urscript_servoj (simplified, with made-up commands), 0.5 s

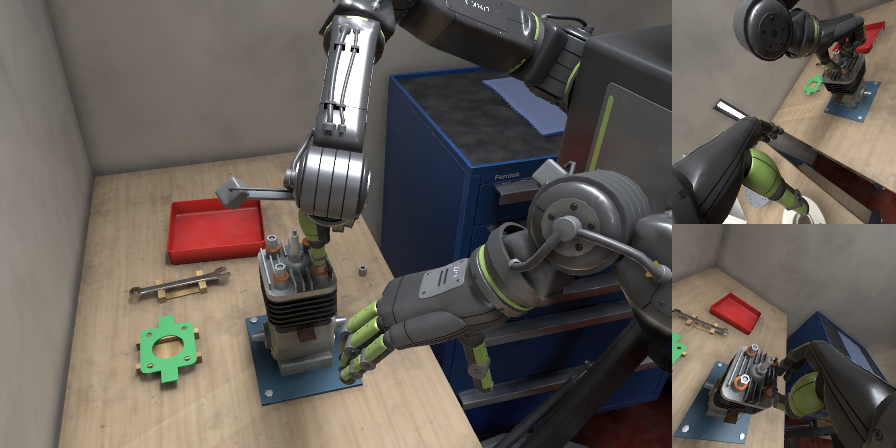R joints 116 9 -126 85 115 -110 170, 450 -158 226, -5 -15 -99, -34 -93 16, 24, tips 15 27 125, 24 66 125, 6 66 125, -10 41 66, -21 39 60. L joints 101 50 -87 118 83 -65 33, 453 113 276, 0 0 -100, -78 62 0, 96, tips 15 12 123, 21 -106 124, 4 -106 125, -13 -107 122, -28 -104 102. Torso joints 432. Base. Camera 667 438 706, -31 -76 -57, -93 38 0
right: servoj([2.0331, 0.1552, -2.2035, 1.4760, 1.9988, -1.9150, 2.9717])
right: rq_move(192)
right: set_thumb([0.015, 0.027, 0.125])
right: set_index([0.024, 0.066, 0.125])
right: set_middle([0.006, 0.066, 0.125])
right: set_ring([-0.010, 0.041, 0.066])
right: set_little([-0.021, 0.039, 0.060])
left: servoj([1.7690, 0.8809, -1.5199, 2.0602, 1.4410, -1.1344, 0.5768])
left: rq_move(0)
left: set_thumb([0.015, 0.012, 0.123])
left: set_index([0.021, -0.106, 0.124])
left: set_middle([0.004, -0.106, 0.125])
left: set_ring([-0.013, -0.107, 0.122])
left: set_little([-0.028, -0.104, 0.102])
set_torso([0.432])
set_base([0.000, 0.000, 0.0000])

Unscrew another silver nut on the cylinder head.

right: servoj([1.9927, 0.1528, -2.2126, 1.4814, 1.9766, -1.8784, 2.9922])
right: rq_move(193)
left: servoj([1.7686, 0.8819, -1.5197, 2.0604, 1.4418, -1.1340, 0.5758])
set_base([0.000, 0.000, 0.0001])
